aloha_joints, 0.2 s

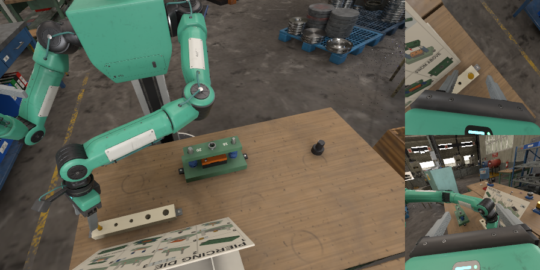R joints 27 38 16 122 -74 81 -24, 500 -274 418, 37 91 -16, 93 -38 2, 110. L joints 73 -5 -78 65 -118 73 18, 665 -199 117, 24 -28 -93, -76 -65 0, 68. Torso joints 698. Base. Camera 963 132 697, -67 9 -74, 21 97 -8
[1.266, -0.089, -1.362, 1.126, -2.063, 1.278, 0.313, 0.62, 0.469, 0.659, 0.284, 2.130, -1.299, 1.410, -0.422, 1.00, 0.698, 0.000, 0.000, 0.000]

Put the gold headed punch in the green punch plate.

[1.260, -0.088, -1.366, 1.124, -2.068, 1.272, 0.315, 0.40, 0.469, 0.659, 0.283, 2.130, -1.299, 1.410, -0.421, 1.00, 0.698, 0.000, 0.000, 0.000]
